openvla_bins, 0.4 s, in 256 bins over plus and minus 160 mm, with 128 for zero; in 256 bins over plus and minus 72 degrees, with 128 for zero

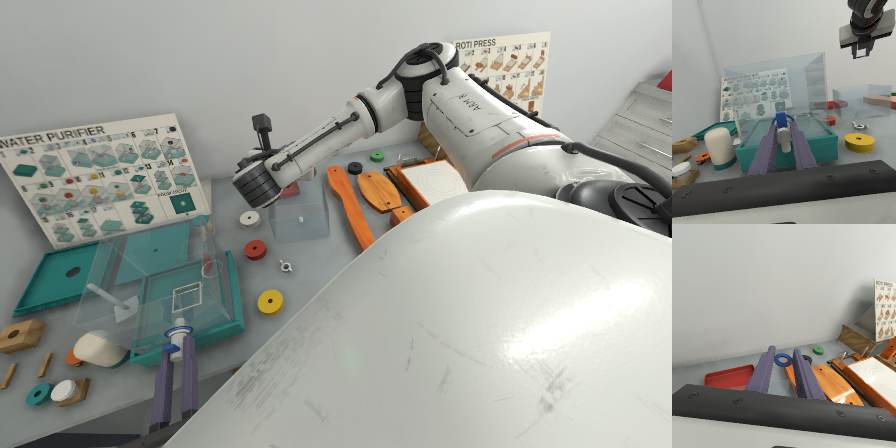R -86 -192 609, 15 -50 85, 99 12 -10, 31. L -286 225 441, -35 -70 62, 94 -26 24, 23. Base. Head -49 49. Camera 569, 0 -66 -75

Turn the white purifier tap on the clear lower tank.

103 135 113 114 127 125 57 128 128 128 128 128 128 0 128 128 128 128 128
